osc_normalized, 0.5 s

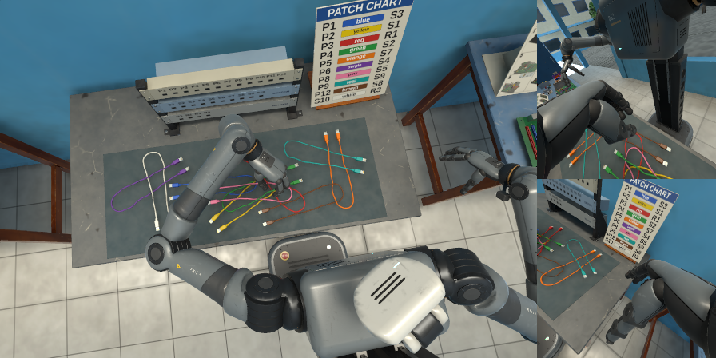R 311 -420 224, -7 29 -95, 98 18 -2, 96, tips 17 -13 122, 29 106 123, 6 107 125, -18 107 121. L 363 154 272, -35 6 -93, 51 85 -14, 19, tips 16 -29 124, 25 -64 125, 6 -65 125, -13 -40 67. Base. Camera 194 189 1196, 21 -4 -98, -19 -98 0

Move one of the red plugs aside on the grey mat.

[0.000, 0.000, 0.000, 0.000, 0.000, 0.000, -1.00, 0.000, 0.000, 0.000, 0.000, 0.000, 0.000, 0.000, 0.000, 0.000, 0.000, 0.000, 0.000, 0.004, -0.056, -0.028, 0.000, 0.012, -0.093, 0.59, 0.000, 0.000, 0.000, 0.000, 0.000, 0.000, 0.000, 0.000, 0.000, 0.000, 0.000, 0.000, 0.000, 0.000, -0.001]
